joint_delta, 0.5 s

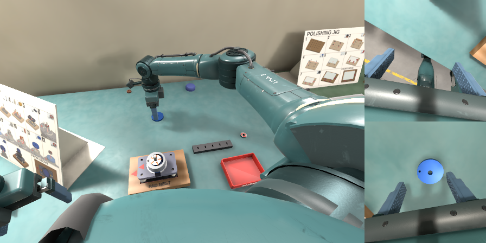R joints 82 24 -97 60 89 -79 -29, 581 -182 56, -2 -1 -100, 91 -42 -1, 76. L joints 102 58 -106 135 -89 82 -104, 318 201 154, -1 0 -100, 0 -100 0, 110. Torso joints 460. Base. Head -30 48. Camera 98 -39 526, 58 -33 -74, -50 -87 0

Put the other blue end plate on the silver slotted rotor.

R494482485459509519535500 L498500499500498499500500 T501 B500500500
